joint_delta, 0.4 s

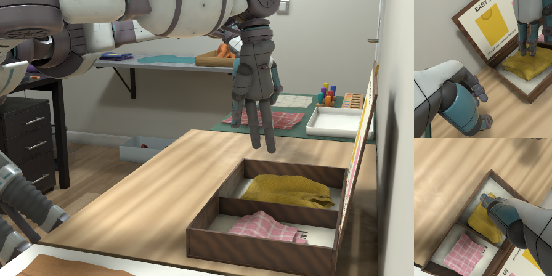R joints 146 40 -104 93 92 -90 -39, 791 -248 193, 13 -73 -67, 10 69 -72, 35, tips 73 128 91, 38 178 119, 6 190 126. L joints 135 45 -89 117 67 -74 62, 731 61 175, 0 -1 -100, -97 25 0, 28, tips 22 -34 153, 30 -82 154, 5 -82 154. Torso joints 280. Base. Camera 998 -1203 438, -29 92 -27, 95 30 0

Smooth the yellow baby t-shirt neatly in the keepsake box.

R486500501499460536473500t500500500m501500500 L500500500500500500500499t500500500i500500500m500500500 B500500500
